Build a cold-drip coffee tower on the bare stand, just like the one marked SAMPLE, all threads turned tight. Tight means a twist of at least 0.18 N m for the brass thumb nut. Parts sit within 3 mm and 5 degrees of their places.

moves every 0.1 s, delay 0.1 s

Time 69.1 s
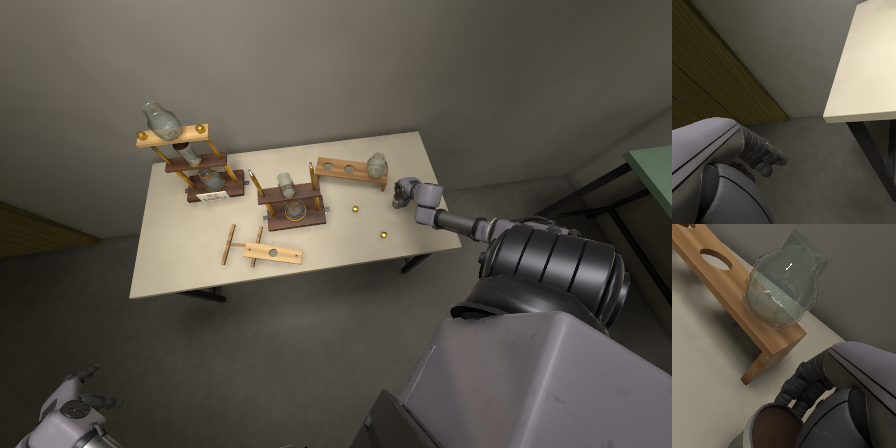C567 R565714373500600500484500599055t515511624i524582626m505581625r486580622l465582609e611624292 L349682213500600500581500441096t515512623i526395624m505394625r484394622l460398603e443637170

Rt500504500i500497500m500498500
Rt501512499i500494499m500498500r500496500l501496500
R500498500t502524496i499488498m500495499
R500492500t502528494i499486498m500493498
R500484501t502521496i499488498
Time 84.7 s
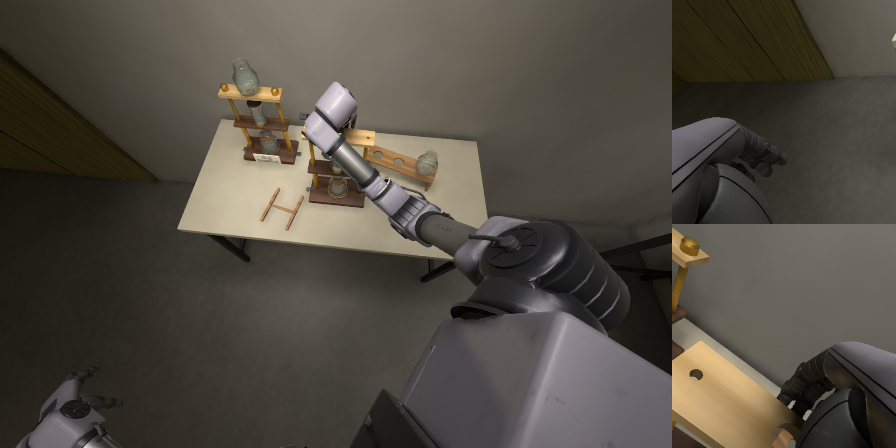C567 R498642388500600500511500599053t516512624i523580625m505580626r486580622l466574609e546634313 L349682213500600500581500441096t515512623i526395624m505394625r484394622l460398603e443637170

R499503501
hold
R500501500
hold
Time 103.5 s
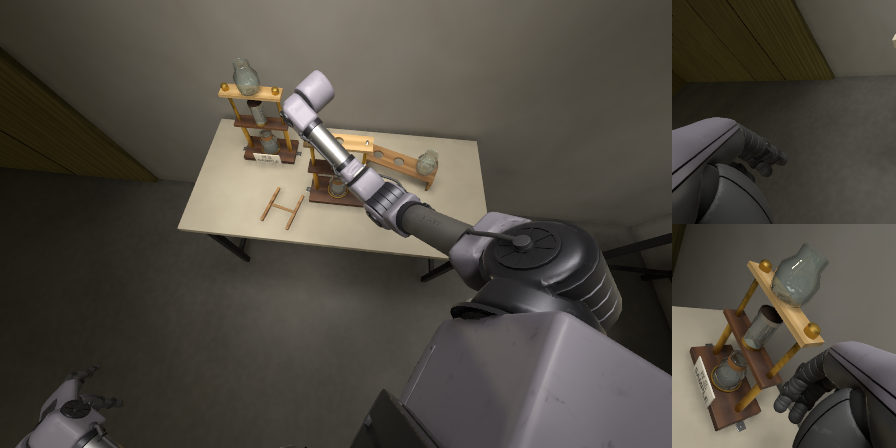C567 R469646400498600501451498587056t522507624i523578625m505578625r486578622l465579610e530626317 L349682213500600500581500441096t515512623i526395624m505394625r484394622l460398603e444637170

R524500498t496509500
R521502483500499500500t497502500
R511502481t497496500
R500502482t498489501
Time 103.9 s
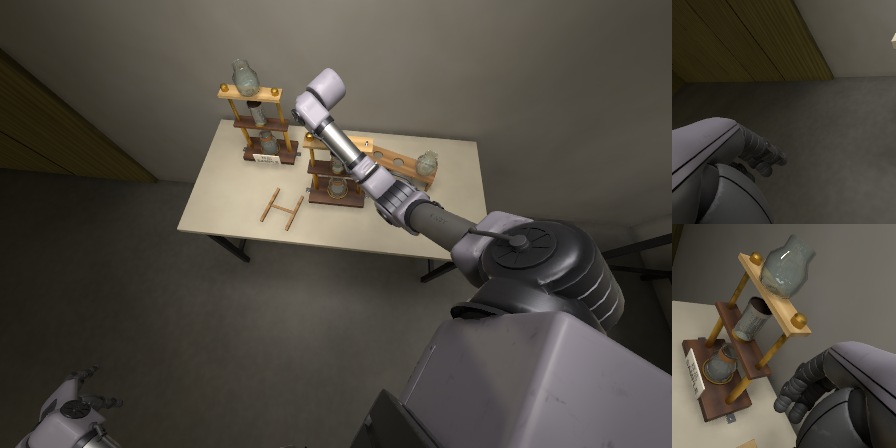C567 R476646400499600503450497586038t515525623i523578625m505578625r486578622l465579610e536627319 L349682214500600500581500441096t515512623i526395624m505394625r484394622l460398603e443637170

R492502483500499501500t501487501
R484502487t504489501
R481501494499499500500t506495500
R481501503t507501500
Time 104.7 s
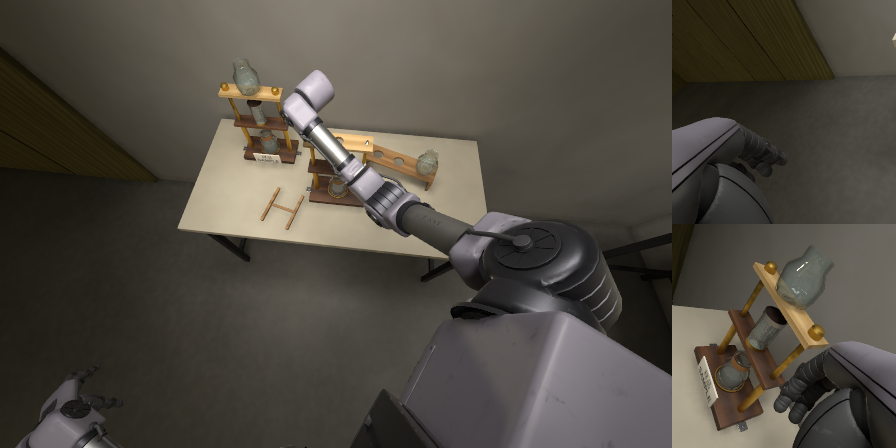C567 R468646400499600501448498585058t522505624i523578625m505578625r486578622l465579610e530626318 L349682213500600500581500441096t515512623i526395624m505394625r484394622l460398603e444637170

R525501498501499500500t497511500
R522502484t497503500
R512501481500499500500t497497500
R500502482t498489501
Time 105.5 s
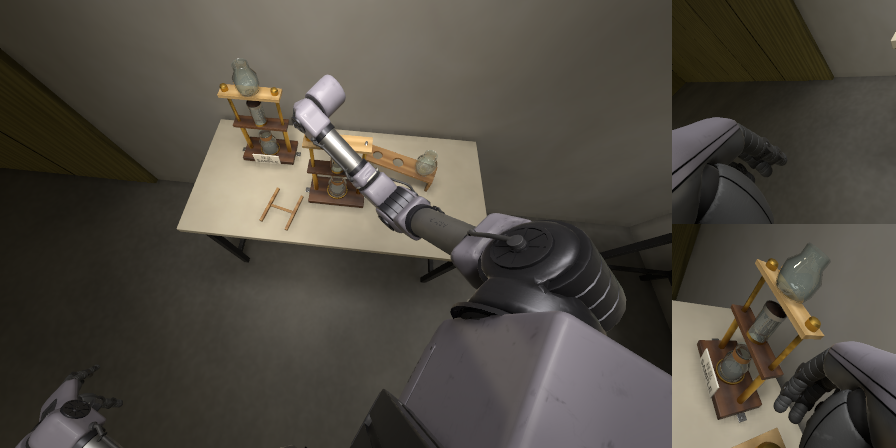C567 R474646394499600502446498584055t510508624i523578625m505578625r486578622l465579610e537630316 L349682213500600500581500441096t515512623i526395624m505394625r484394622l460398603e443637170

R483500511t508505501
R489499524501500500500t506510500
R494499531501499500500t502514500
R499499525t499518500
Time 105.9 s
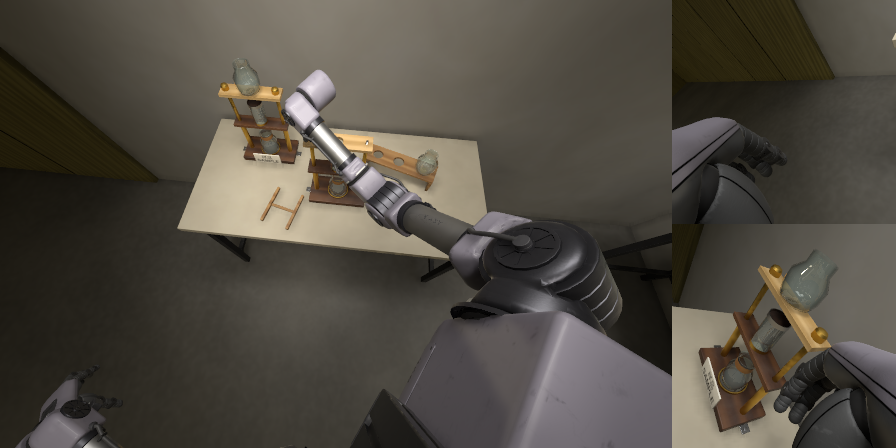C567 R468646399499600501445498584061t523502624i523578625m505578625r486578622l465579610e530626318 L349682213500600500581500441096t515512623i526395624m505394625r484394622l460398603e444637170

Rt497513499
R500501501t496504500
Rt496499500
Rt497497500
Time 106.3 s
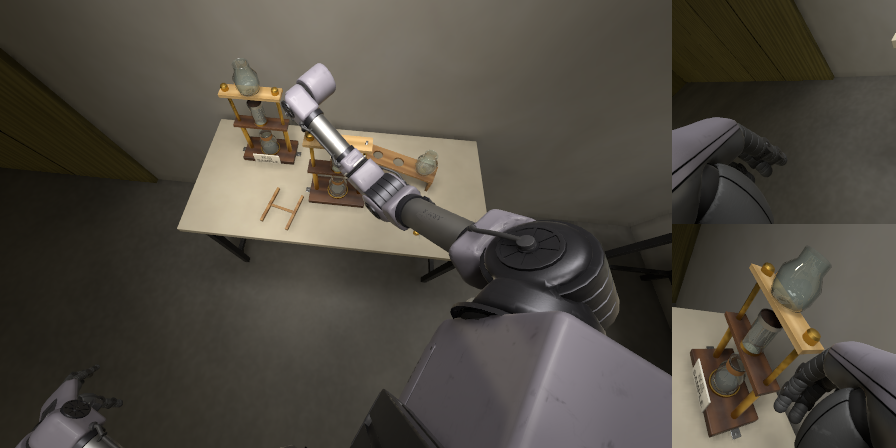C567 R468646404499600502445498583045t517519624i523578625m505578625r486578622l465579610e529623321 L349682213500600500581500441096t515512623i526395624m505394625r484394622l460398603e443637170

R505500498t498497500
R516500492t499498500
R524501486
R520501484
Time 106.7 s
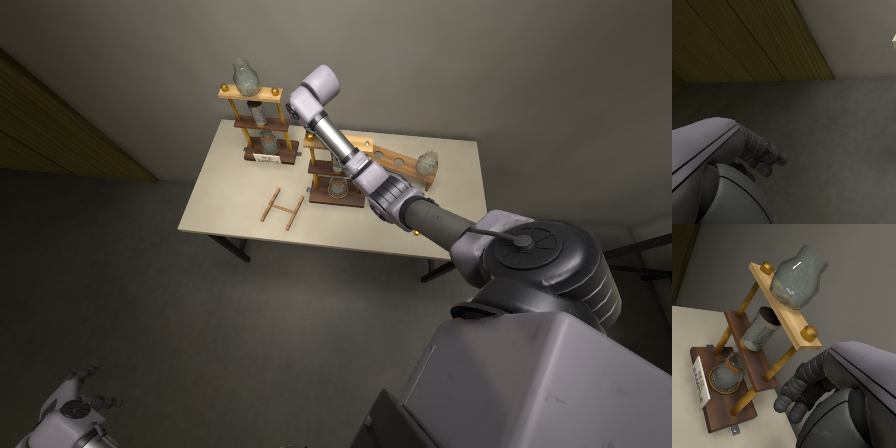C567 R472646402499600503445497583046t515517624i523578625m505578625r486578622l465579610e532625320 L349682214500600500581500441096t515512623i526395624m505394625r484394622l460398603e443637170

R510502482t500495501
R498502481t501492501
R490502484t503492501
R484501489t506494501
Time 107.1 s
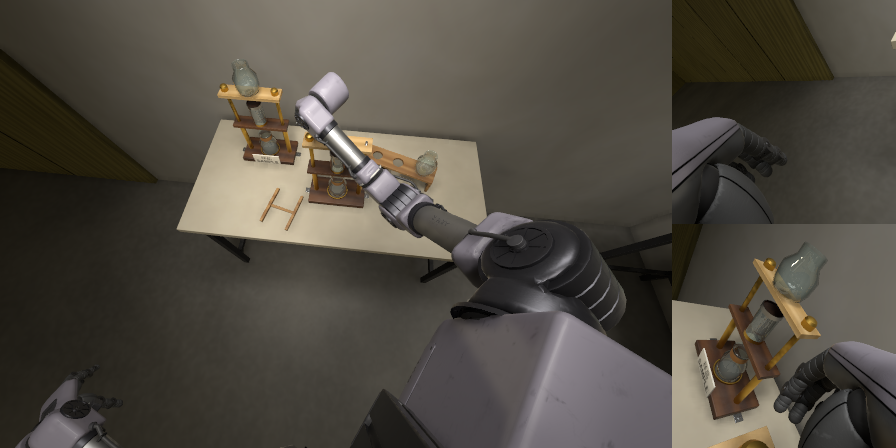C567 R476646396499600503444497583049t510514624i523578625m505578625r486578622l465579610e539629318 L349682214500600500581500441096t515512623i526395624m505394625r484394622l460398603e443637170

R481501496
R481501504t508504500
R484500514t507510500
R490500526t506515500
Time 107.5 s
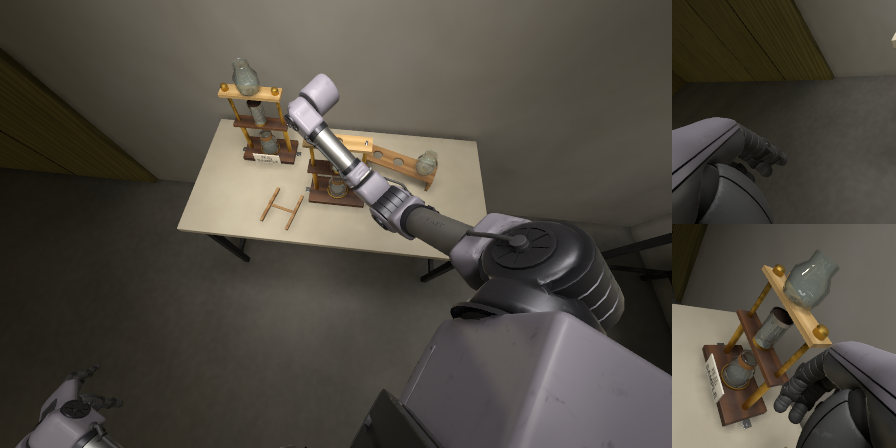C567 R470646395499600502444498583062t515501624i523578625m505578625r486578622l465579610e533629316 L349682213500600500581500441096t515512623i526395624m505394625r484394622l460398603e443637170

R500499528t502519500
R517500514t499519499
R525501494t496505500
R520502483t495498500
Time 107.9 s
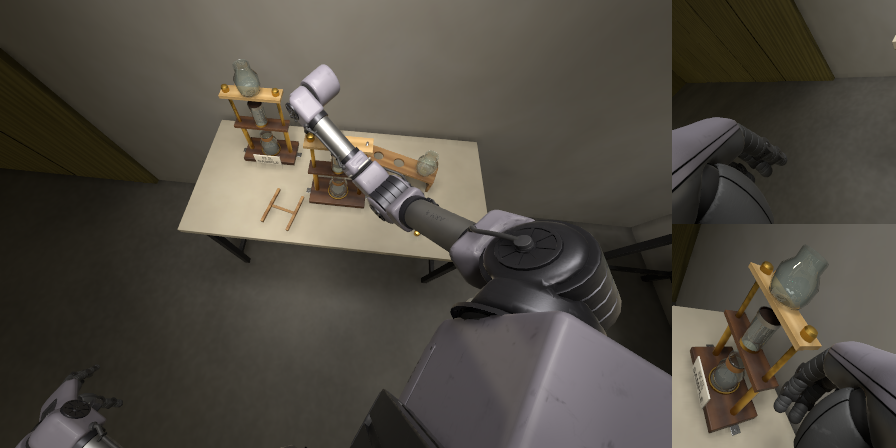C567 R473646402499600502445498583043t520520624i523578625m505578625r486578622l465579610e532625320 L349682214500600500581500441096t515512623i526395624m505394625r484394622l460398603e443637170

R508501482t495492501
R499502482t498487501
R496503480t501484502
R500503477497500499500t504481502
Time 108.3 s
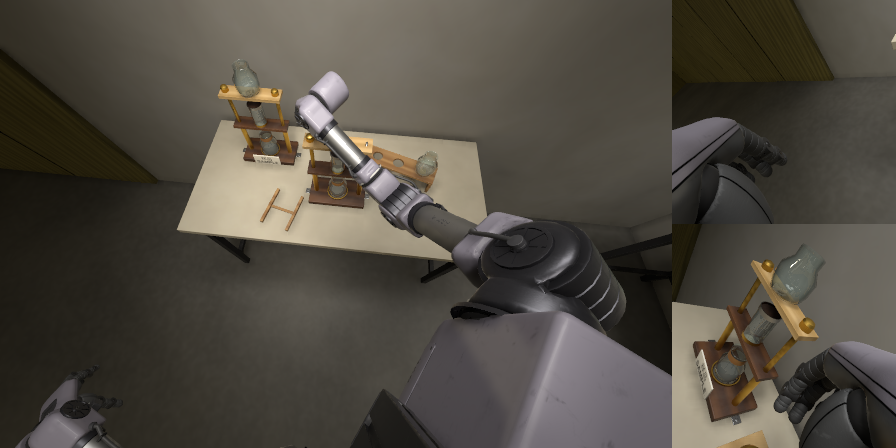C567 R476645397499600504444496583036t510527622i523578625m505578625r486578622l465579610e539629318 L349682214500600500581500441096t515512623i526395624m505394625r484394622l460398603e443637170

R503502477496500499500t505479502
R502504484t508481501
Rt503499500
Rt502506500
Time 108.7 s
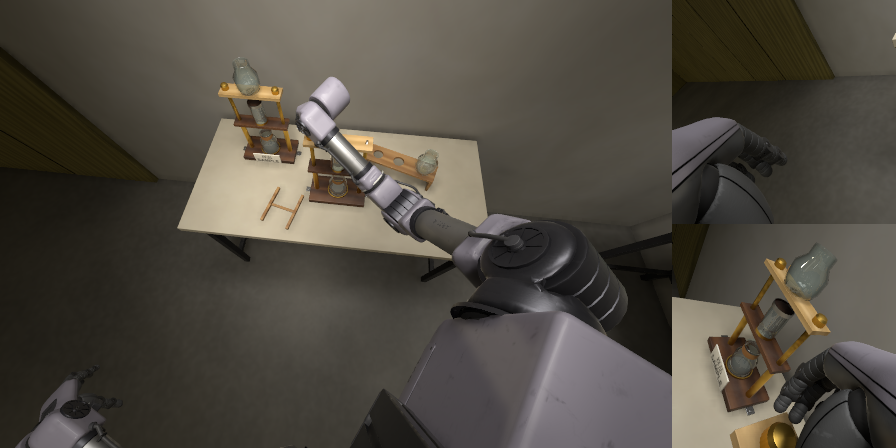C567 R477646390500600500444500583057t514506624i523578625m505578625r486578622l465579610e541631316 L349682213500600500581500441096t515512623i526395624m505394625r484394622l460398603e443637170

Rt500508500
Rt500506500
Rt500502500i500497500m500497500r500497500l500499500
Rt500504500i500495500m500495500r500495500l501497500
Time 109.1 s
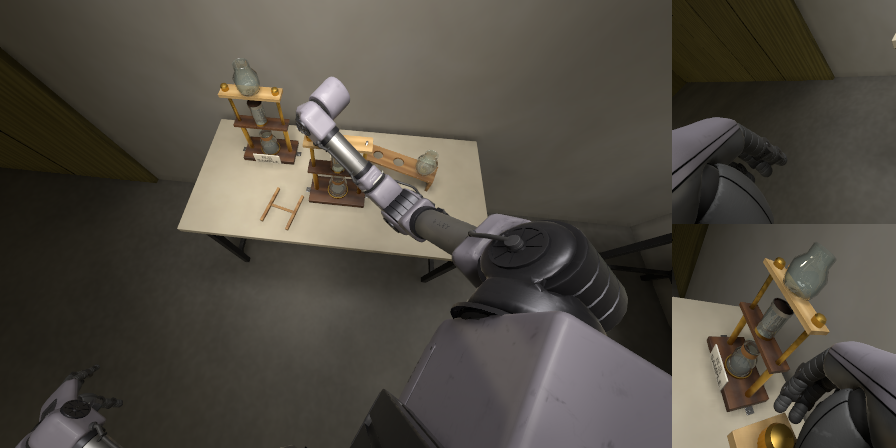C567 R477646390500600500444500583049t515514624i523578625m505578625r486578622l465579610e541631316 L349682213500600500581500441096t515512623i526395624m505394625r484394622l460398603e443637170

Rt500505500m500495500r500495500
Ri500496500m500495500r500495500l501497500
Rt500504500i500496500m500495500r500495500l501497500
Rt500504500i500496500m500495500r500495500
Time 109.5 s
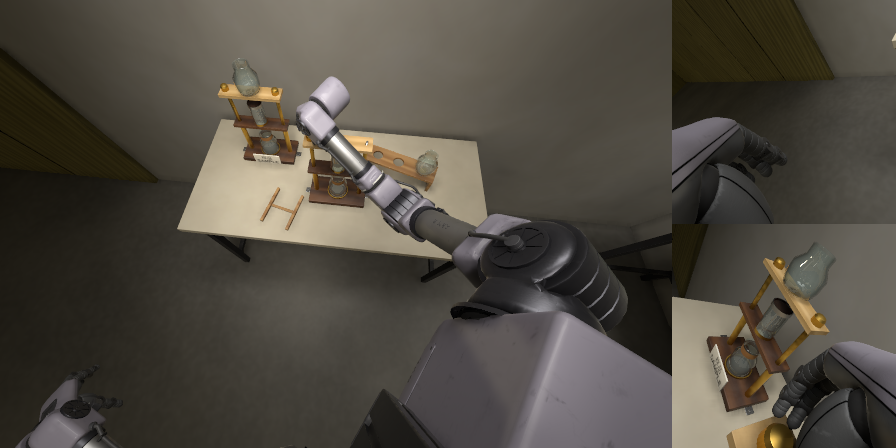C567 R477646390500600500444500583038t515519624i523572625m505572625r487572622l466575610e541631316 L349682213500600500581500441096t515512623i526395624m505394625r484394622l460398603e443637170

Rt500504500i500496500m500495500r500495500l501497500
Rt500504500i500496500m500495500r500495500l501497500
Rt500504500i500496500m500495500r500495500l501496500
Rt500505500i500496500m500495500r500495500l501496500
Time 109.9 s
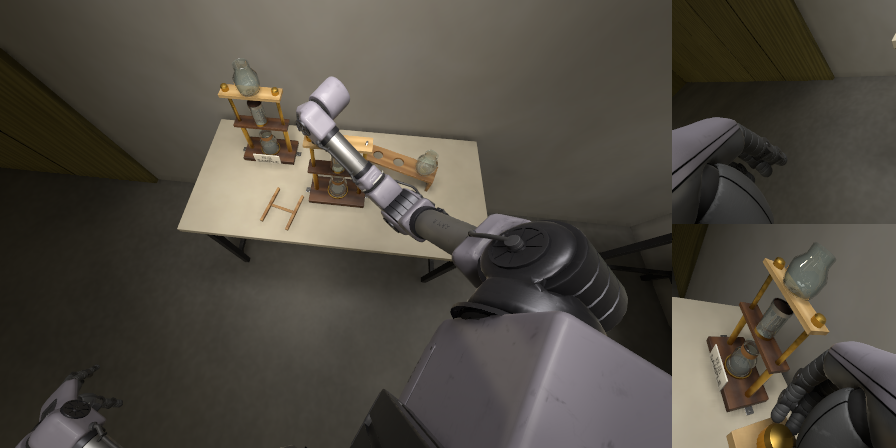C567 R477646390500600500444500583028t515524624i522567625m505565625r488566622l467572610e541631316 L349682213500600500581500441096t515512623i526395624m505394625r484394622l460398603e443637170

Rt500505500i500496500m500495500r500495500l501495500
Rt500505500i500496500m500495500r500495500l501494500
Rt500499500i500496500m500499500r500495500l501494500
Rt501512496i500495498m500497498l502493499
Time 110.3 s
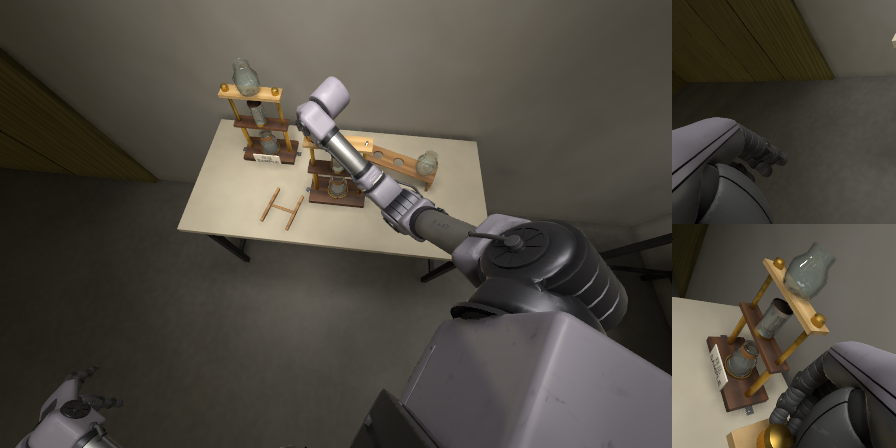C567 R477646391500600500444500583021t515527625i522563625m505561626r488559622l468565610e541631316 L349682214500600500581500441096t515512623i526395624m505394625r484394622l460398603e443637170

R501501500500501500500t502526491i499489496m500493496l501494499
R501501500500504500500t504537484i499483493m500490495
R500500500500509500500t504535485
R500499501500515500500i498482493m500489495r500499500l500499500
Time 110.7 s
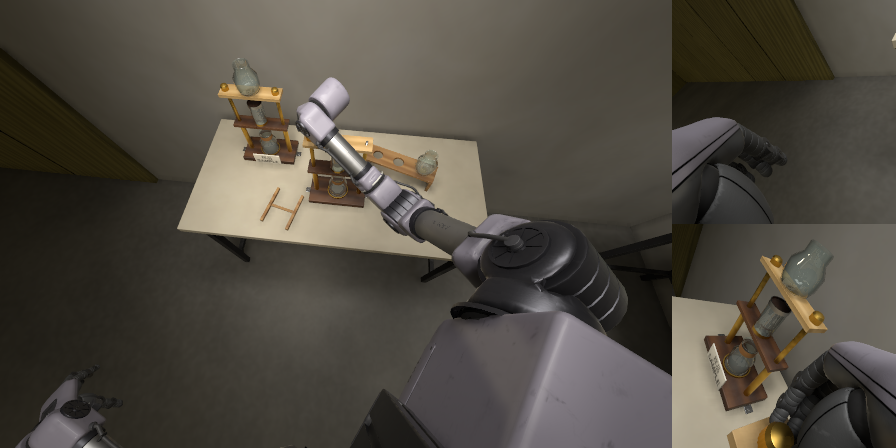C567 R477646390500600500448500585017t514530624i522563625m505561625r488557622l470558609e541632315 L349682213500600500581500441096t515512623i526395624m505394625r484394622l460398603e443637170

R500499501500520500500
R500500501500524499500t507533486m500488495
R500500501500527499500
R501500501500528499500t511534486m500487495
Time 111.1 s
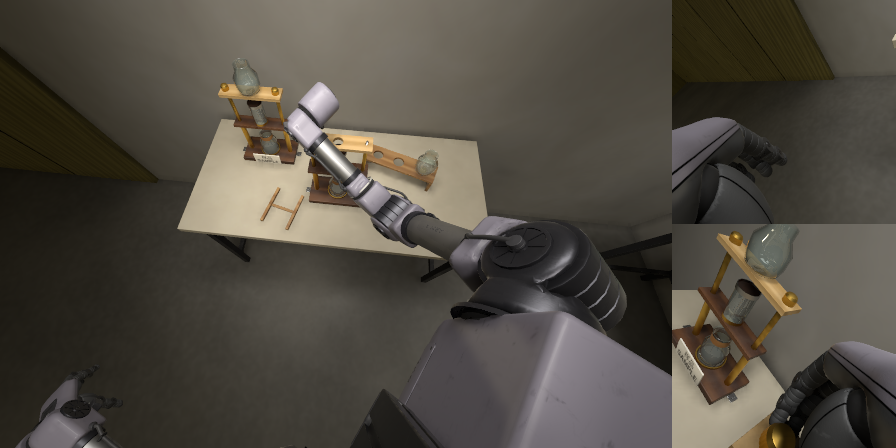C567 R477646390500600500474500597017t510530623i522562625m505562625r488556622l470558609e534632312 L349682213500600500581500441096t515512623i526395624m505394625r484394622l460398603e443637170

R501499501500528500500
R501500501500528500500t514534485m500486494
R501500501500524499500
Rt517534485
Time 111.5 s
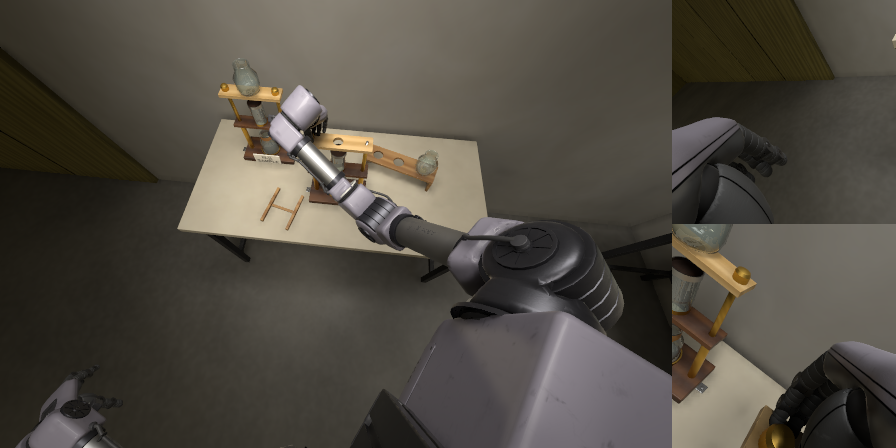C567 R477646390499600500512500599016t507530623i522562625m505561625r488556622l470558609e525631309 L349682213500600500581500441096t515512623i526395624m505394625r484394622l460398603e443637170

R500499500500505500500
hold
Rt518535484
R500500500500505499500
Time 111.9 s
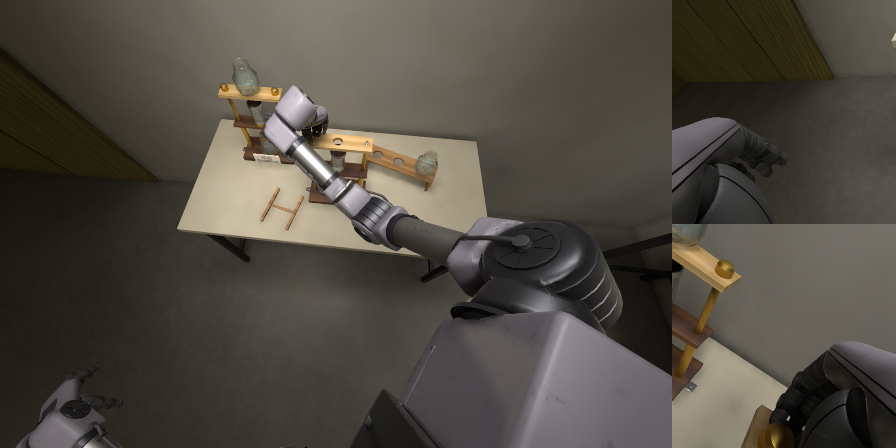C567 R477646390500600500519500598016t508530623i522562625m505561625r488556622l470558609e522630309 L349682213500600500581500441096t515512623i526395624m505394625r484394622l460398603e443637170

R500500498500514500500
R499500498500521500500t518535484i498482493
R498500498499524500500
R495499500500524500500t516533485i498479492m500493497
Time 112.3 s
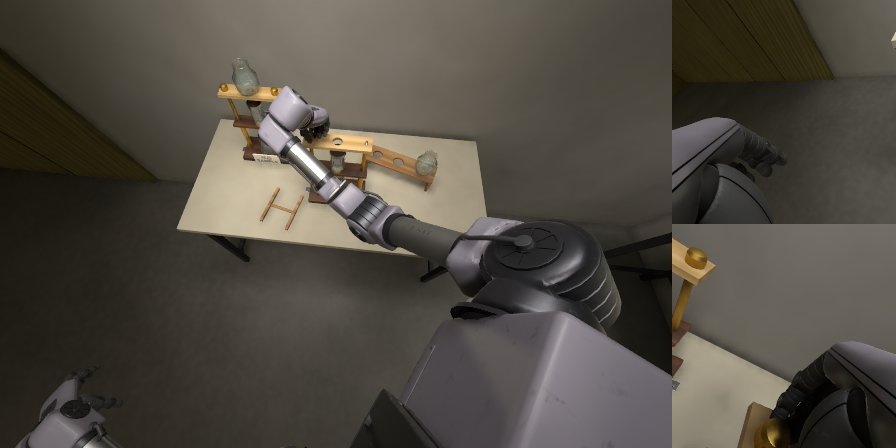C567 R478646390500600500537499593013t512532623i522564625m505557624r488556622l470558609e519628309 L349682213500600500581500441096t515512623i526395624m505394625r484394622l460398603e443637170

R494499501500525500500
R495499502500520501500
R495499502500511501500
hold
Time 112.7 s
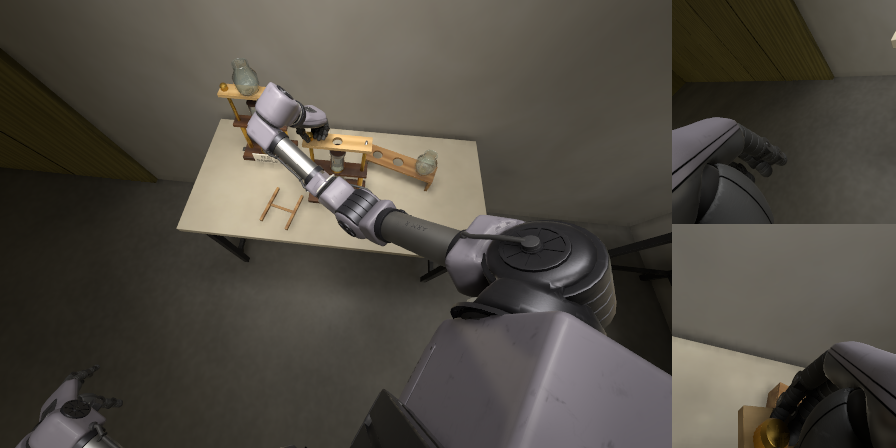C567 R478646389501600500563499578013t512532623i522564625m505556624r488556622l470558609e512623310 L349682213500600500581500441096t515512623i526395624m505394625r484394622l460398603e443637170

Rt516532485i498477491m500495498
hold
Rt510519494i499487496m500497499
R495498502t501502500i500499500m500499500
Rt500499500i500501500m500501500r500501500l500501500
R495498502
Rt501500499i500500499m500501499r500502500l500502500
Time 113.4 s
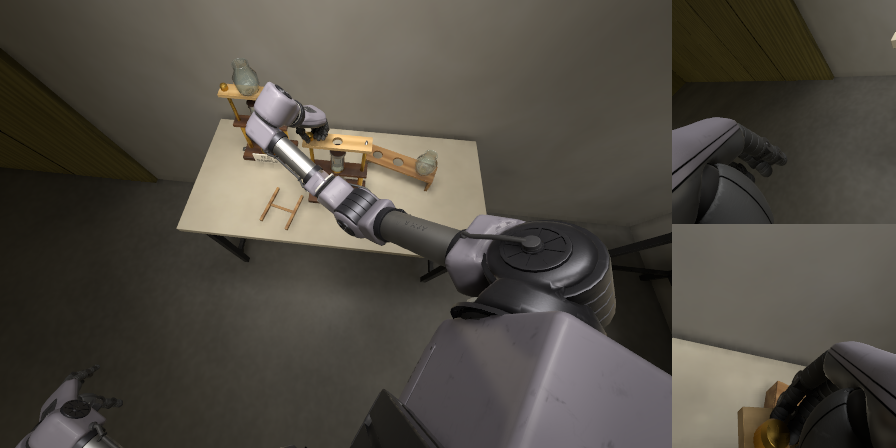C567 R478646390501600500564499577016t511531624i522566626m505557624r488556622l470558609e511622310 L349682213500600500581500441096t515512623i526395624m505394625r484394622l460398603e443637170

R496497502t501499500i500501500r500502500
R496492501t501496500i500504500m500504500r500505500l499505500
R497482501500499501500t503491501i501508500m500511501r499509500l498508500
R504478494500496501500t503490501i501512500m500516500r499514500l498510501
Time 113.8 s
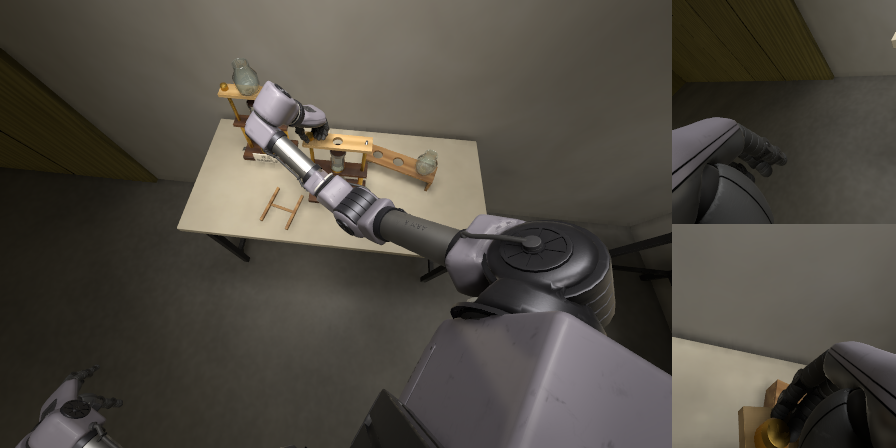C567 R478645389501600500564500577021t511529623i522568626m505561625r488559622l469561609e511621310 L349682213500600500581500441096t515512623i526395624m505394625r484394622l460398603e443637170

R518483479500492500500t502492501i501508500m500514500r499510500l498511501
R531494465500489499500t501496500i500502500m500506500r499509500l498509500
R536503460499487500500i500498500
R536513461499486500500i500497500
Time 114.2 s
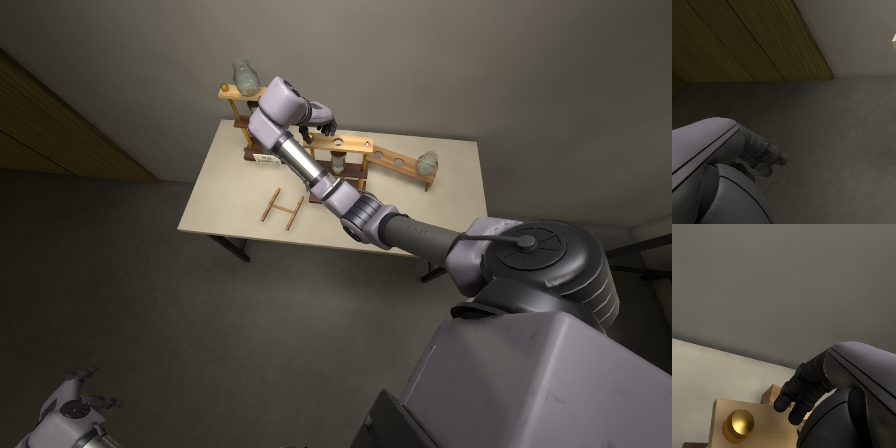C567 R484638382500600501557499582044t514519624i523578626m505577625r487573622l466574610e517628307 L349682213500600500581500441096t515512623i526395624m505394625r484394622l460398603e443637170

R534524465499486499500
R531534469499485499500
R529541473499484500500
R526544476500484500500
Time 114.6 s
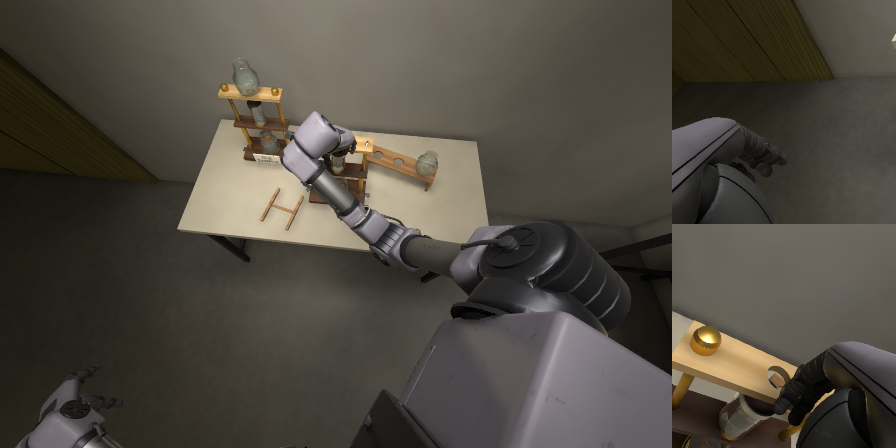C567 R497647368500600500539500592042t515518624i523576626m505576625r487576622l466576609e536642296 L349682213500600500581500441096t515512623i526395624m505394625r484394622l460398603e443637170

R525546478500484500500
R524547478500484500500
R524547479499483500500
R524546479499484500500
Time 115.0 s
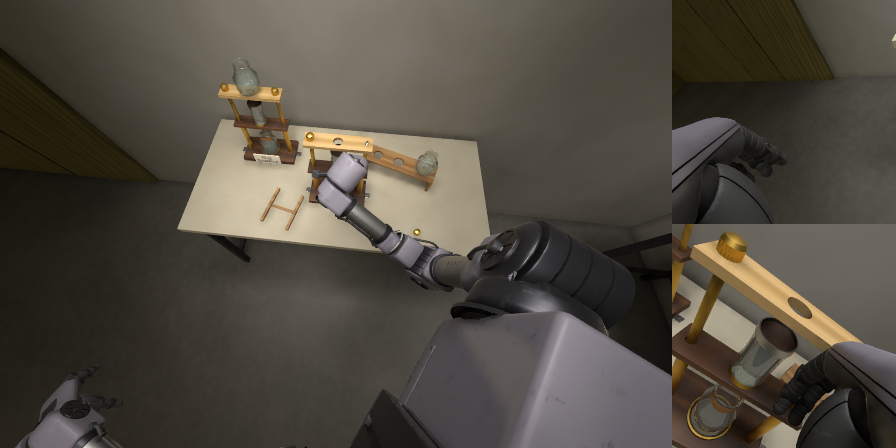C567 R508665358500600501517499599042t515518624i523576626m505576625r487576622l466576609e560649283 L349682213500600500581500441096t515512623i526395624m505394625r484394622l460398603e443637170

R524546479500484501500
R524546479500484501500
R524546479500484501500
R523545479500485500500
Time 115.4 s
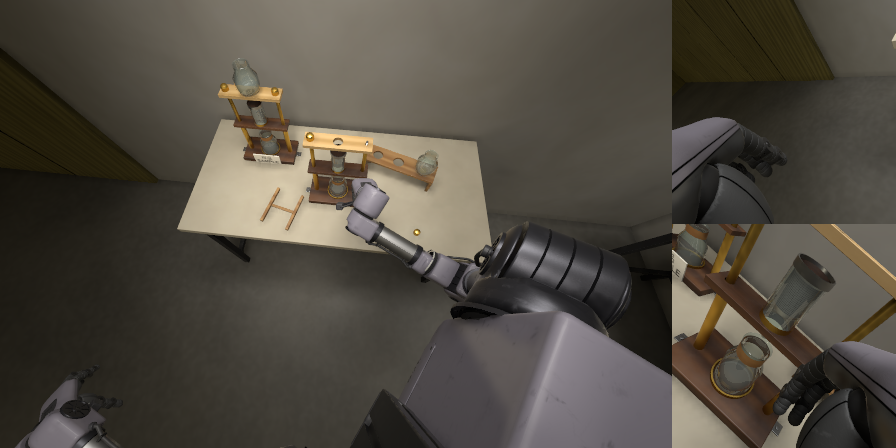C567 R518685350500600500493500600042t515518624i523576626m505576625r487576622l466576609e582647272 L349682213500600500581500441096t515512623i526395624m505394625r484394622l460398603e443637170

R523545479500486500500
R523545479500487501500
R523544480500487501500
R521540482500489500500
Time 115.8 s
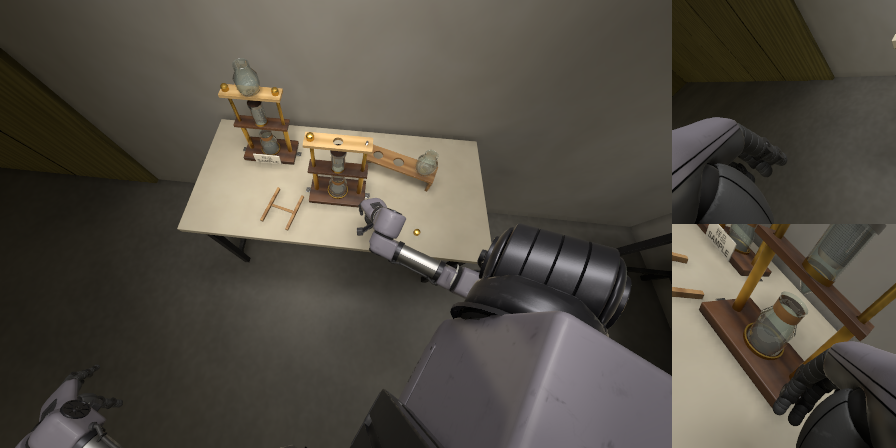C567 R527703341500600500473500596042t515518624i523576626m505576625r487576622l466576609e595642264 L349682213500600500581500441096t515512623i526395624m505394625r484394622l460398603e443637170

R518535485500491500500
R512525489500494501500
R506513494
R502503498500499500500
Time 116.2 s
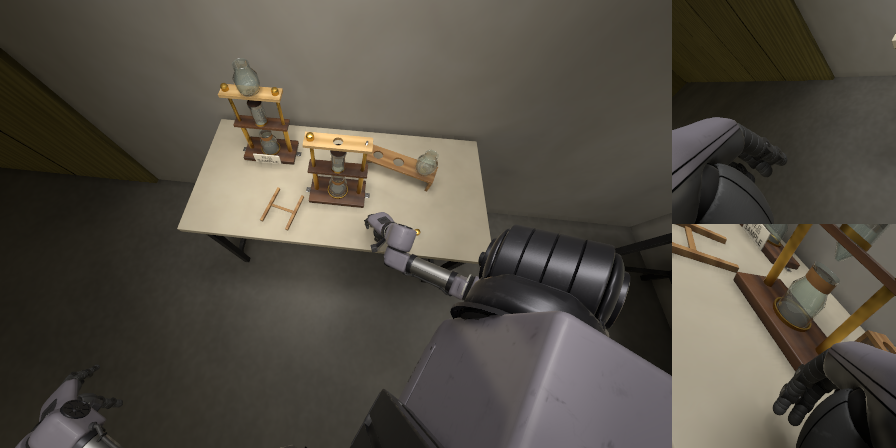C567 R535717335500600500460500592042t515518624i523576626m505576625r487576622l466576609e600639260 L349682213500600500581500441096t515512623i526395624m505394625r484394622l460398603e443637170

hold
R500500501
B500498496
B499492484
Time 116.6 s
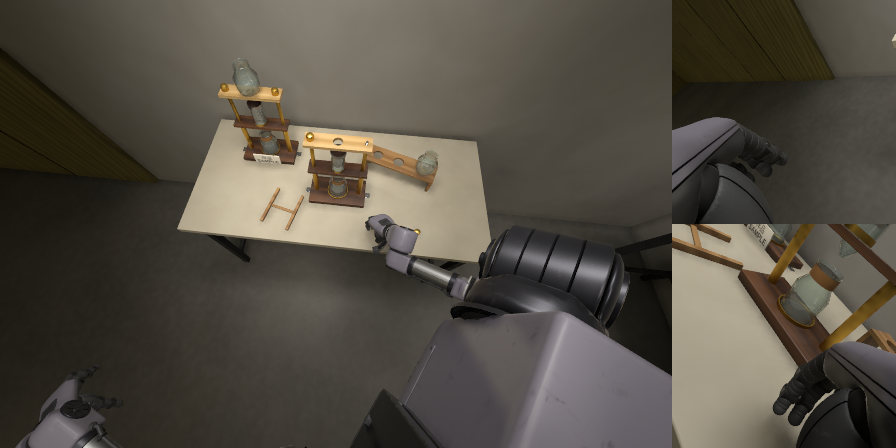C567 R535718334500600500459500591042t515518624i523576626m505576625r487576622l466576609e600639260 L349682213500600500581500441096t515512623i526395624m505394625r484394622l460398603e443637170

B497483465
B494475449
B493470438
B493469437
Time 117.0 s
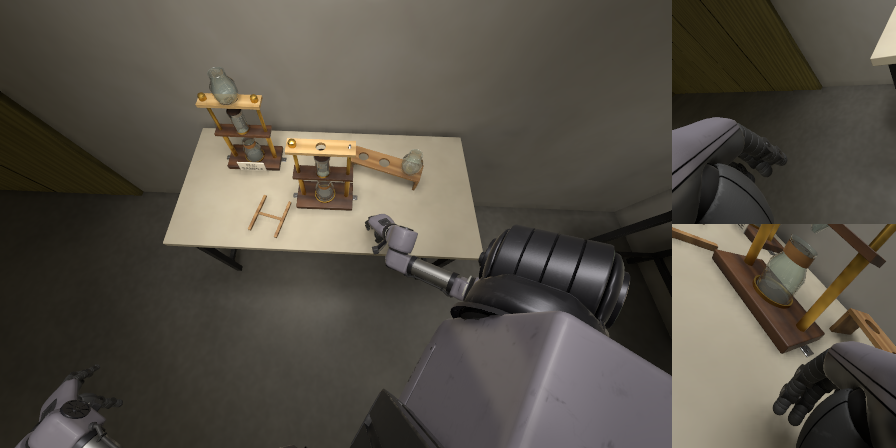C567 R535718334500600500460500591042t515518624i523576626m505576625r487576622l466576609e600639260 L349682213500600500581500441096t515512623i526395624m505394625r484394622l460398603e444637170

B494471442
B495478455
B497487474
hold
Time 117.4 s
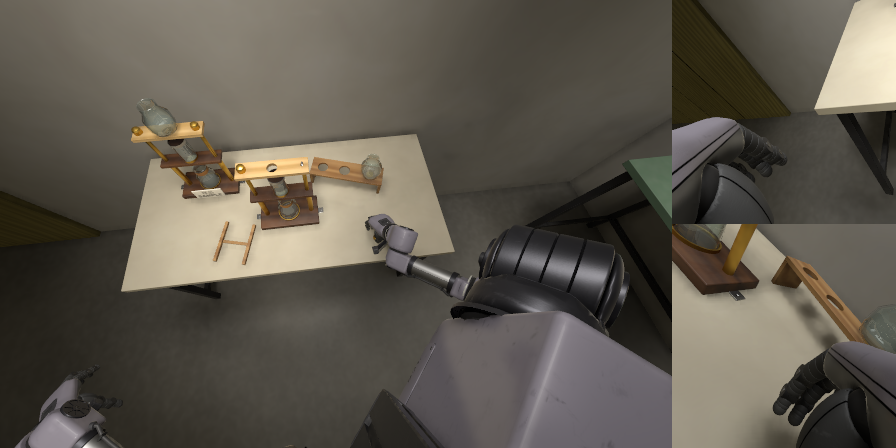C567 R535718335500600500459500591042t515518624i523576626m505576625r487576622l466576609e600639260 L349682214500600500581500441096t515512623i526395624m505394625r484394622l460398603e443637170

hold
hold
hold
hold
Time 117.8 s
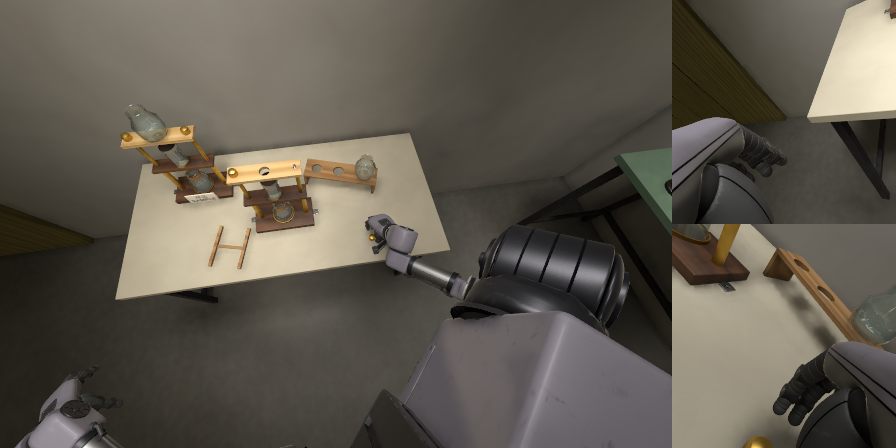C567 R535718334500600500460500591042t515518624i523576626m505576625r487576622l466576609e600639260 L349682213500600500581500441096t515512623i526395624m505394625r484394622l460398603e443637170

hold
hold
R500510500
R500520501
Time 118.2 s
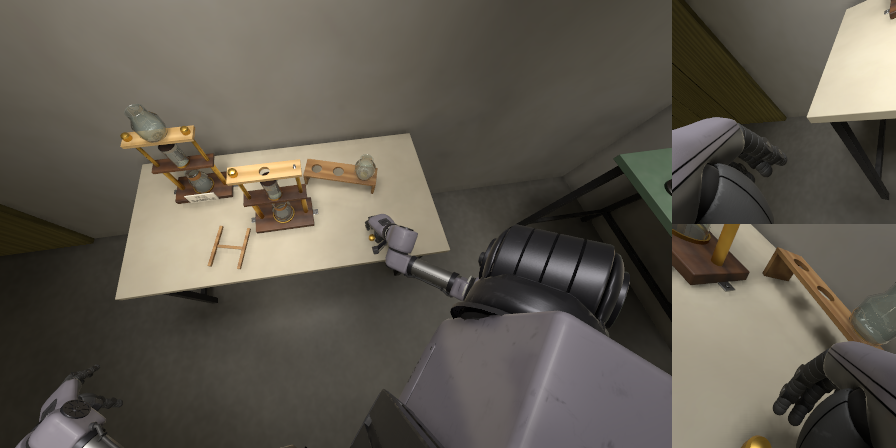C567 R535718334500600500460500591042t515518624i523576626m505576625r487576622l466576609e600639260 L349682213500600500581500441096t515512623i526395624m505394625r484394622l460398603e443637170

R499523500
R500518500
R500511500
hold
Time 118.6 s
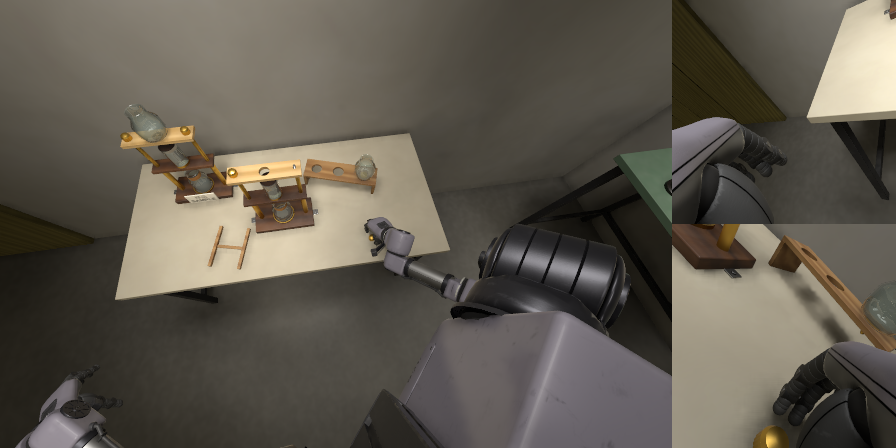C567 R535726334500600500459500591042t515518624i523576626m505576625r487576622l466576609e596641260 L349682213500600500581500441096t515512623i526395624m505394625r484394622l460398603e443637170

hold
hold
R501501500t500501501i500498500m500499501r500498500l500498500
Rt500504501i500495500m500496501r500495500l501495500
Rt500505500m500495500r500495500l501495500
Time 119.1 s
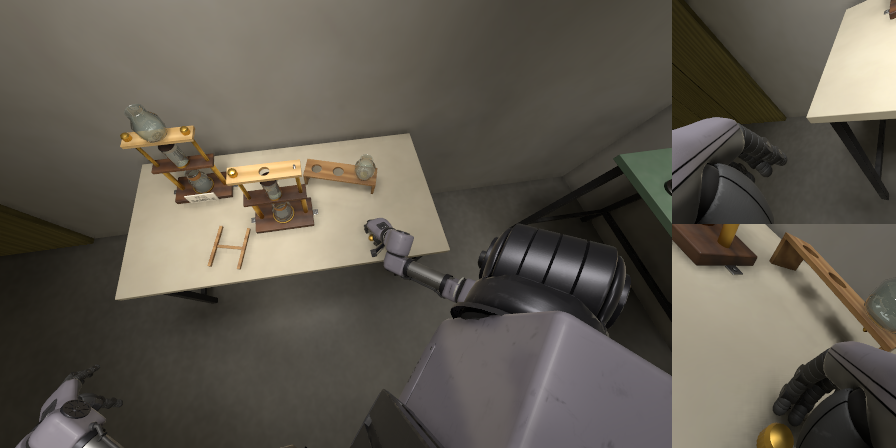C567 R535727334500600500459500591042t515518624i523575625m505575625r487575622l466575609e595642260 L349682214500600500581500441096t515512623i526395624m505394625r484394622l460398603e443637170

Rt500506500i500495500m500494500r500495500l501495500
Rt500506500i500495500m500494500r500495500l501495500
R500502500t500506500i499495500m500495500r500495500l501495500
Rt500507500i499495500m500494500r500495500l501495500
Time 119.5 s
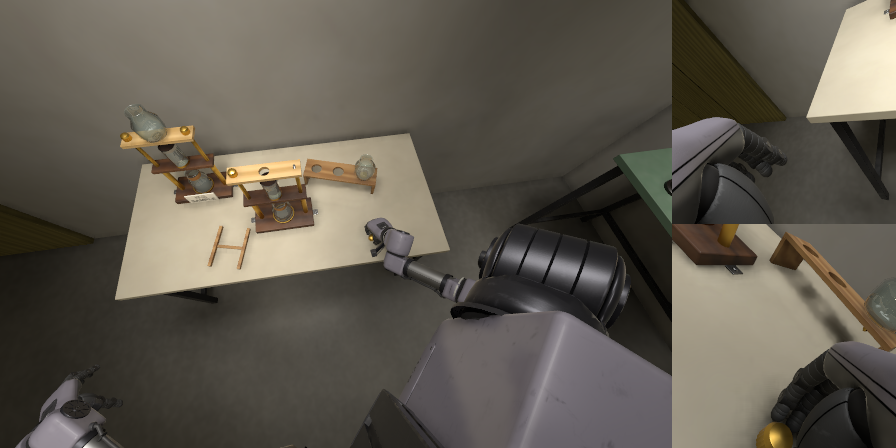C567 R535727334500600500459500591031t515522625i522568625m505568626r487568622l467568609e595642260 L349682213500600500581500441096t515512623i526395624m505394625r484394622l460398603e443637170

R500502500t500508499i499494500m500494500r500495500l501495500
Rt501509499i499494500m500494500r500495500l501495500
Rt501509499i499494500m500494500r500495500l501495500
Rt501502500i500499500m500494500r500494500l501495500
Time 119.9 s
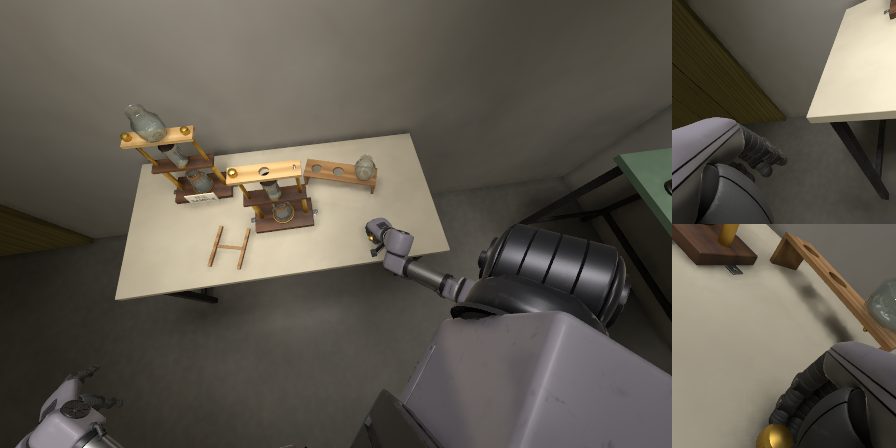C567 R535727334500600500459500591021t514526625i522562626m505561626r488562622l469562609e595642260 L349682214500600500581500441096t515512623i526395624m505394625r484394622l460398603e443637170

R500500500t501506499i500496499m500499499r501494500l501495500
R500490500500499500500t502515496i499492497m500498498r500495500l501496500
R497478501500496500500t502523493i499488496m500496497
R488466504500491500500t501518495i499490497
